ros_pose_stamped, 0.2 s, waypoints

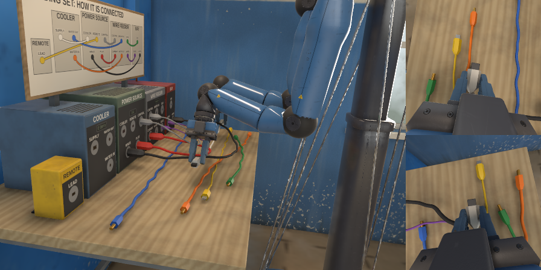R 409 -431 81, 0 -50 -87, -100 -1 0, 26. L 414 160 83, 4 49 -87, 100 -9 0, 26. Base. Camera 235 1119 427, 16 -95 -26, -98 -18 5
right_pose: {position: {x: 0.4088, y: -0.4307, z: 0.0814}, orientation: {x: 0.685, y: -0.681, z: 0.183, w: 0.183}}
right_gripper: {position: 0.0262}
left_pose: {position: {x: 0.4135, y: 0.1596, z: 0.0825}, orientation: {x: -0.713, y: -0.654, z: -0.188, w: 0.172}}
left_gripper: {position: 0.0263}
base: {forward: 0.0000, left: 0.0000, turn_left: 0.000}

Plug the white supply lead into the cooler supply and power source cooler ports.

right_pose: {position: {x: 0.3730, y: -0.4076, z: 0.1030}, orientation: {x: 0.683, y: -0.684, z: 0.182, w: 0.181}}
right_gripper: {position: 0.0000}
left_pose: {position: {x: 0.3783, y: 0.1805, z: 0.1032}, orientation: {x: -0.731, y: -0.631, z: -0.196, w: 0.169}}
left_gripper: {position: 0.0000}
base: {forward: 0.0004, left: 0.0000, turn_left: 0.001}
